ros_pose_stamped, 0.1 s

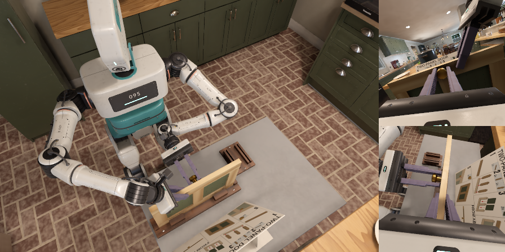R 560 13 260, -2 55 -84, 100 4 0, 19. L 533 75 260, 100 4 0, 4 -98 -20, 30. Base. Camera 848 -90 1171, -50 24 -83, 46 89 -2
right_pose: {position: {x: 0.5599, y: 0.0128, z: 0.2595}, orientation: {x: -0.665, y: -0.690, z: -0.199, w: 0.205}}
right_gripper: {position: 0.0187}
left_pose: {position: {x: 0.5327, y: 0.0748, z: 0.2604}, orientation: {x: -0.704, y: 0.058, z: -0.703, w: 0.086}}
left_gripper: {position: 0.0302}
base: {forward: 0.0000, left: 0.0000, turn_left: 0.000}

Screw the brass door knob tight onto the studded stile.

right_pose: {position: {x: 0.5606, y: 0.0124, z: 0.2576}, orientation: {x: -0.664, y: -0.691, z: -0.197, w: 0.206}}
right_gripper: {position: 0.0000}
left_pose: {position: {x: 0.5327, y: 0.0748, z: 0.2595}, orientation: {x: -0.674, y: 0.221, z: -0.661, w: 0.246}}
left_gripper: {position: 0.0000}
base: {forward: -0.0002, left: -0.0001, turn_left: 0.000}
